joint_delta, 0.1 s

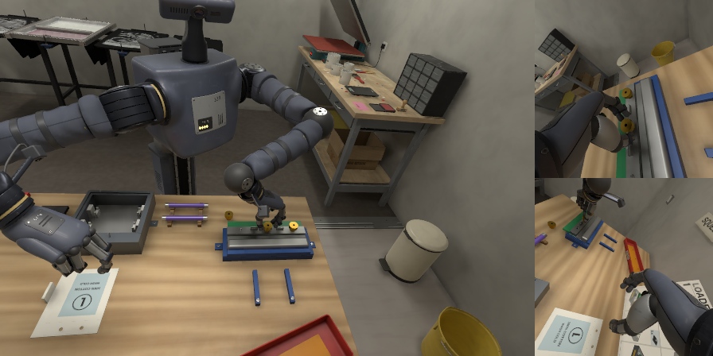R joints 122 115 -99 118 107 -82 -32, 327 -464 199, 0 0 -100, 80 60 0, 62, tips 15 8 125, 24 86 125, 6 86 125, -10 40 66, -22 39 60. L joints 88 -5 -101 91 79 -115 166, 433 -36 69, 0 0 -100, -33 -94 0, 29, tips 15 -25 125, 24 -69 125, 7 -69 125, -10 -40 66, -22 -39 59. Torso joints 698. Base. Camera 733 -495 670, -46 64 -61, 74 66 13

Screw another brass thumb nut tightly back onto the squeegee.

R501499502500501498502501t500500500i500500500m500500500r500500500l500500500 L501498497495509501512490t500498499i500505500m500504500r500500500l501500501 T499 B500500500
